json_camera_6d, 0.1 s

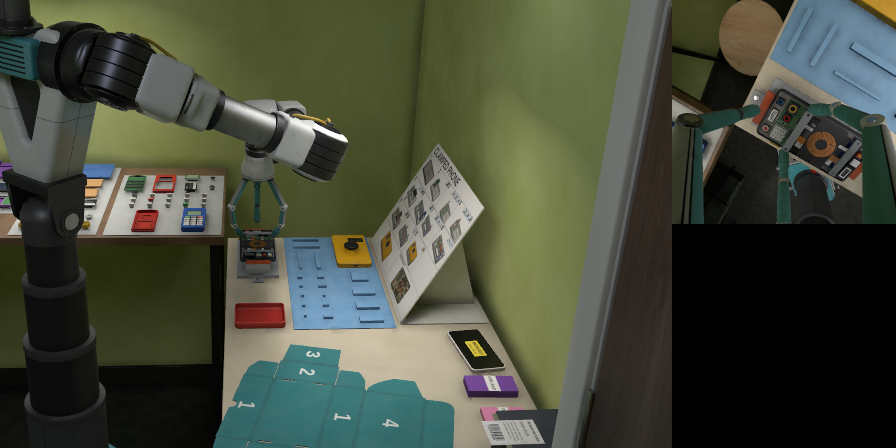R -191 10 2026, -6 86 51, 9 51 -86, 75, tips 0 -43 200, 38 22 200, -38 22 200. Base. Camera 1677, 4 -92 -39
{"arm": {"position": [-0.191, 0.010, 2.026], "rotation": [0.994, 0.001, 0.107, 0.091, 0.509, -0.856], "gripper": 0.075, "thumb": [0.000, -0.043, 0.200], "index": [0.038, 0.022, 0.200], "middle": [-0.038, 0.022, 0.200]}, "base": [0.000, 0.000, 0.000]}

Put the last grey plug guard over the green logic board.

{"arm": {"position": [-0.191, 0.014, 2.028], "rotation": [0.994, 0.001, 0.107, 0.091, 0.509, -0.856], "gripper": 0.060, "thumb": [0.000, -0.043, 0.200], "index": [0.028, 0.021, 0.199], "middle": [-0.027, 0.020, 0.199]}, "base": [0.000, 0.000, 0.000]}
